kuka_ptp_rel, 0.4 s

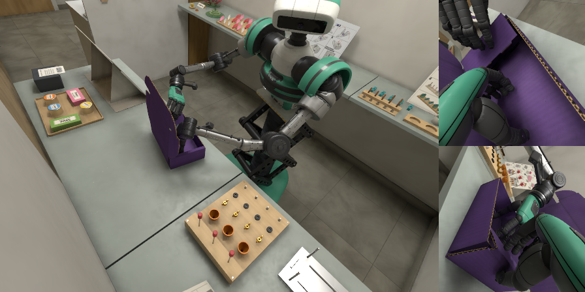R joints 35 41 -29 100 90 -51 -80, 553 -100 893, 53 31 -79, -4 94 34, 33, tips 16 10 124, 21 57 126, 4 59 125, -12 52 122, -27 54 109. L joints 55 14 -38 70 66 -78 -60, 577 23 837, 12 0 -99, -3 100 -1, 67, tips 15 -4 124, 20 -87 125, 4 -86 125, -13 -88 122, -27 -88 110. Torso joints 237. Base. Camera 779 671 1574, -37 -57 -73, -89 45 11

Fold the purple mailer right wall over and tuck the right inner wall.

R: PTP_REL {A1 1.41, A2 0.49, A3 -2.61, A4 1.80, A5 -5.94, A6 0.43, A7 3.68}
R: GRIP(30.0)
L: PTP_REL {A1 0.00, A2 0.00, A3 0.02, A4 -0.05, A5 0.02, A6 0.00, A7 -0.05}
L: GRIP(52.3)
L: SET_thumb({thumb_x -0.5, thumb_y 2.3, thumb_z 0.6})
L: SET_index({index_x 1.0, index_y -2.2, index_z 0.5})
L: SET_middle({middle_x 0.0, middle_y -1.4, middle_z 1.1})
